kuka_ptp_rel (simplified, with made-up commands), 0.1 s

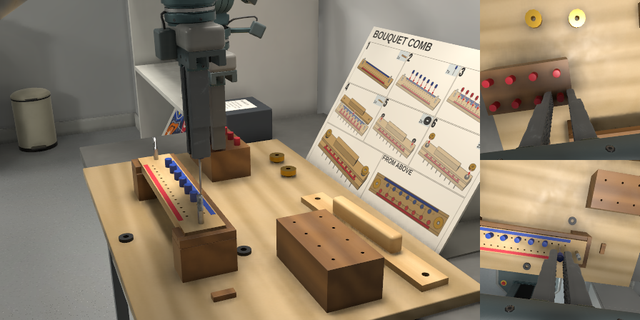R joints 128 40 -116 121 -65 77 -108, 492 -189 177, 0 -1 -100, -2 -100 1, 11. L joints 115 19 -118 98 -68 69 -112, 602 68 92, 0 0 -100, -2 -100 0, 24. Torso joints 622. Camera 273 -921 441, 33 88 -35, 93 -37 -3

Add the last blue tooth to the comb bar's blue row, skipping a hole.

R: GRIP(0.0)
